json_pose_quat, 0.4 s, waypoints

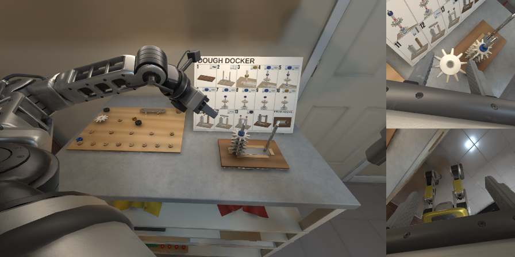R 319 -121 288, 0 0 -100, 0 -100 0, 110. L 447 234 172, 64 -29 -71, -41 -91 0, 55. Base. Head 35 40. Camera 110 49 413, 63 44 -64, 57 -82 0
{"right": {"position": [0.319, -0.121, 0.288], "rotation": [0.000, 1.000, 0.000, 0.000], "gripper": 0.110}, "left": {"position": [0.447, 0.234, 0.172], "rotation": [0.079, 0.904, -0.194, 0.374], "gripper": 0.055}, "base": [0.000, 0.000, 0.000], "head": [0.612, 0.697]}

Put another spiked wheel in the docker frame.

{"left": {"position": [0.482, 0.126, 0.173], "rotation": [0.068, 0.909, -0.168, 0.375], "gripper": 0.049}}
